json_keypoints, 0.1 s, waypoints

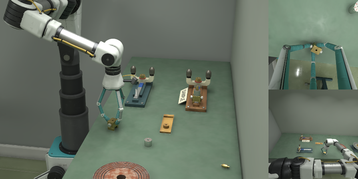R 299 -567 33, 0 0 -100, -46 -89 0, 27, tips 0 -18 198, 18 10 199, -18 10 199. Base. Camera 481 -2004 795, -6 91 -40, 100 7 -1
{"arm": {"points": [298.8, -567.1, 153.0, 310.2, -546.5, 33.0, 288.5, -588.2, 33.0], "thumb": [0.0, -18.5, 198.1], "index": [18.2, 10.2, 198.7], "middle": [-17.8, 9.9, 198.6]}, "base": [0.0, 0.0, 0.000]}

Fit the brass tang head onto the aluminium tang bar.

{"arm": {"points": [299.5, -567.5, 155.4, 307.0, -552.4, 35.4, 291.4, -581.6, 35.4], "thumb": [0.0, -8.9, 195.0], "index": [3.2, 2.0, 193.8], "middle": [-2.9, 1.8, 193.6]}, "base": [0.0, 0.3, 0.000]}
